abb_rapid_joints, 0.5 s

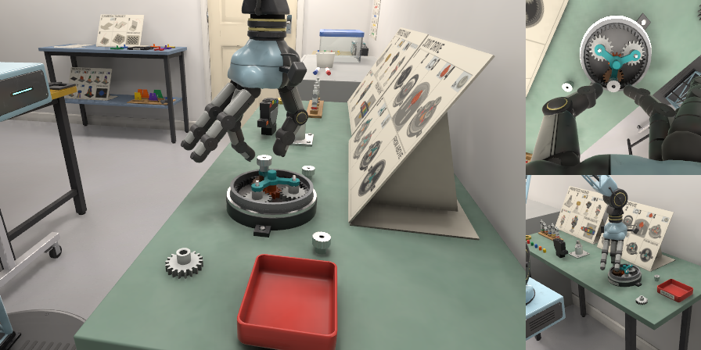R joints -42 36 -41 115 34 42 130, 633 80 98, -1 0 -100, -87 -50 1, 35, tips 0 -31 176, 30 125 157, 0 28 178, -30 124 157. Torso joints 471. Camera 681 -533 313, -7 91 -40, 100 8 1
MoveAbsJ [-42.1,36.5,-40.9,115.2,34.1,41.7,130.2], vmax, fine, tool0;
g_MoveTo 35.3;
Set_thumb [0.0,-30.6,175.7];
Set_index [30.3,124.5,157.1];
Set_middle [0.0,28.1,178.1];
Set_ring [-30.3,124.2,157.4];
Set_torso [471.3];

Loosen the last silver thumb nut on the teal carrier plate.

MoveAbsJ [-41.2,37.4,-39.8,115.5,35.1,40.4,128.9], vmax, fine, tool0;
g_MoveTo 34.2;
Set_thumb [0.0,-29.0,175.8];
Set_index [30.3,123.9,157.4];
Set_middle [0.0,26.5,178.1];
Set_ring [-30.3,124.4,157.2];
